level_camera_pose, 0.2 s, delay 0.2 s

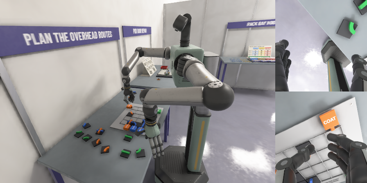R -119 619 1143, 3 100 5, 67 -6 74, 27, tips 0 -23 145, 23 21 146, 0 21 146, -23 21 147. L 48 588 554, 2 100 -5, -36 5 93, 126, tips 0 76 145, 23 -74 147, 0 -74 147, -23 -74 147. Base. Camera 1550, -2 41 91, 100 6 0
R470655536503600505567494574027t500500500i500500500m500500500r500500500 L512647389502600495464505593126t500500500i500500500m500500500r500500500 B500500500

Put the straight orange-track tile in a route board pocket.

R470655565503600505552494585026r500501499 L512647388
